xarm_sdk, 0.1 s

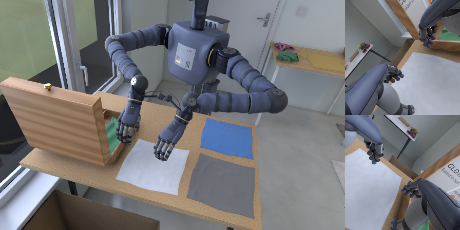R 570 140 909, 1 1 -100, 88 47 1, 72, tips 15 3 124, 21 90 126, 4 90 125, -13 90 122, -28 92 108. L 523 292 909, 1 0 -100, -100 -4 -1, 72, tips 15 -3 124, 21 -90 125, 4 -90 125, -13 -91 122, -27 -92 108. Base. Camera 1035 744 1569, -62 -53 -58, -70 71 9
right.set_servo_cartesian([569.9, 140.2, 909.2, 179.6, -0.1, 118.3])
right.set_gripper_position(638)
right.move_thumb(15.0, 3.1, 124.3)
right.move_index(20.9, 90.3, 125.9)
right.move_middle(3.9, 90.0, 125.5)
right.move_ring(-12.6, 90.4, 121.8)
right.move_little(-27.9, 92.1, 107.7)
left.set_servo_cartesian([523.3, 291.7, 909.5, -179.3, -0.2, -87.6])
left.set_gripper_position(636)
left.move_thumb(14.9, -3.2, 123.9)
left.move_index(20.8, -90.1, 125.2)
left.move_middle(3.9, -90.2, 125.4)
left.move_ring(-12.7, -91.0, 121.7)
left.move_little(-27.4, -91.9, 108.2)
base.move(0.0, 0.0, 0.0)

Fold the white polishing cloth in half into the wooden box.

right.set_servo_cartesian([581.9, 156.4, 898.9, 179.1, -0.1, 122.8])
right.set_gripper_position(637)
right.move_thumb(15.0, 3.0, 124.3)
right.move_index(20.9, 90.5, 125.8)
right.move_middle(3.9, 90.2, 125.5)
right.move_ring(-12.6, 90.6, 121.8)
right.move_little(-27.8, 91.4, 108.1)
left.set_servo_cartesian([514.6, 313.0, 898.7, -179.1, -0.1, -80.3])
left.move_thumb(14.9, -3.3, 123.9)
left.move_index(20.8, -90.0, 125.1)
left.move_middle(3.9, -90.4, 125.4)
left.move_ring(-12.7, -90.6, 121.7)
left.move_little(-27.4, -91.8, 108.8)
